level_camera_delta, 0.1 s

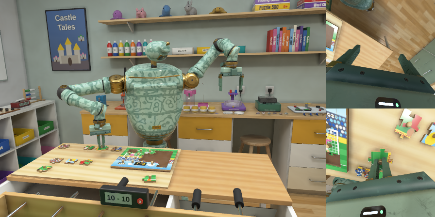R -357 486 1299, 0 100 0, -95 0 -32, 10. L 385 196 1409, 0 100 0, 99 0 15, 110. Base. Camera 555, -1 21 98, 100 2 0

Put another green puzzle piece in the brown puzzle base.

R552498491500469500490 L500500500 B500500500
